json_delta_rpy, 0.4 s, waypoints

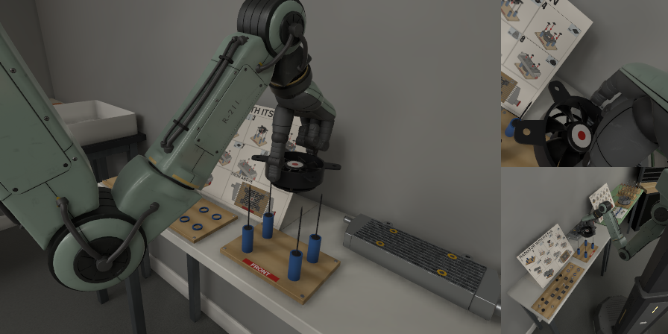R 440 323 226, 0 -1 -100, 61 79 -1, 75, tips 20 -7 149, 19 118 150, 8 54 76, -14 52 67. Base. Camera 384 -228 445, -5 92 -39, 100 7 4

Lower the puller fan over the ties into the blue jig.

{"arm": {"position": {"x": -13.4, "y": 11.0, "z": -50.0}, "rotation": {"roll": 0.3, "pitch": 0.2, "yaw": 0.1}, "grip": 0.52, "thumb": {"thumb_x": 0.0, "thumb_y": 42.0, "thumb_z": 1.0}, "index": {"index_x": 2.0, "index_y": -39.1, "index_z": 2.0}, "middle": {"middle_x": 0.0, "middle_y": -0.8, "middle_z": 0.5}, "ring": {"ring_x": 0.0, "ring_y": 0.1, "ring_z": 0.0}}, "base": {"forward": -0.2, "left": 0.0, "turn_left": 0.0}}
